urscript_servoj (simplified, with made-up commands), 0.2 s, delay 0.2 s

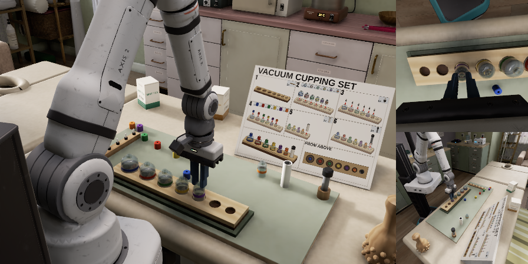R joints 22 29 133 0 18 -1, 410 -143 98, 0 0 -100, 36 93 0, 15. Torso joints 518. Base. Camera -394 -309 698, 86 18 -48, 21 -98 1
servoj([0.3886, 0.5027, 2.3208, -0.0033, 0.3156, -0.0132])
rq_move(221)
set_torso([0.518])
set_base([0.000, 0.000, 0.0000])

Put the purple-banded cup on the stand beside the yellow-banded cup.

servoj([0.3886, 0.5199, 2.3228, -0.0036, 0.2957, -0.0127])
rq_move(234)
